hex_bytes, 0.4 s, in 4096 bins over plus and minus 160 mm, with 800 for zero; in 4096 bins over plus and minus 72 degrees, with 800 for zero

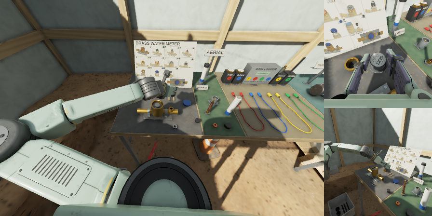R 52 397 481, 40 58 71, 87 1 -50, 42. Camera 522, 0 76 65, 100 0 0

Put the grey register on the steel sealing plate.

68073E41E7637FE869AF9
